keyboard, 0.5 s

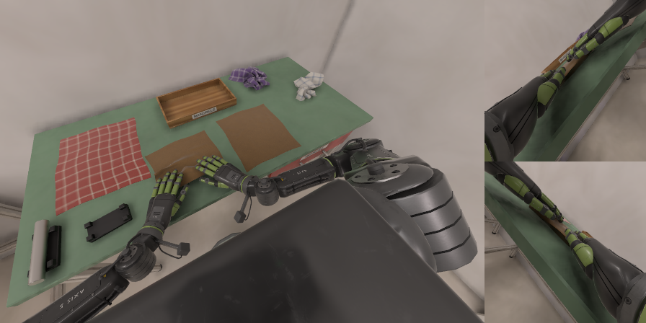R -94 568 262, -41 88 26, -74 -48 46, 29, tips 55 104 74, 28 142 98, 5 154 102, -18 145 97, -40 123 85. L -227 567 187, 1 88 48, -3 48 -88, 29, tips 55 -104 75, 27 -142 99, 5 -153 102, -17 -145 97, -40 -123 85. Base. Head -28 58. Camera 1389, 0 85 53, 100 0 0

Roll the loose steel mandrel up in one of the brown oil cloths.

R> a2 r51 w2 k2 e2 l1 x1 index 0 7 -7 L> r48 w3 k1 q2 l1 x1 index 1 -7 -7
